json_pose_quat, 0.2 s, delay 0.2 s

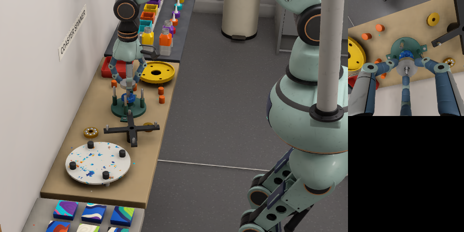R 502 117 901, 1 1 -100, 59 81 1, 40, tips 0 -27 146, 25 15 146, -24 14 146. Base. Camera -41 1542 1840, 22 -79 -57, -96 -28 2
{"arm": {"position": [0.502, 0.117, 0.901], "rotation": [0.005, 0.310, 0.951, 0.006], "gripper": 0.040, "thumb": [0.000, -0.027, 0.146], "index": [0.025, 0.015, 0.146], "middle": [-0.024, 0.014, 0.146]}, "base": [0.000, 0.000, 0.000]}

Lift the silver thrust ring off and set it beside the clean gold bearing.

{"arm": {"position": [0.506, 0.121, 0.976], "rotation": [0.001, 0.327, 0.945, 0.006], "gripper": 0.025, "thumb": [0.000, -0.013, 0.141], "index": [0.009, 0.005, 0.139], "middle": [-0.008, 0.005, 0.139]}}
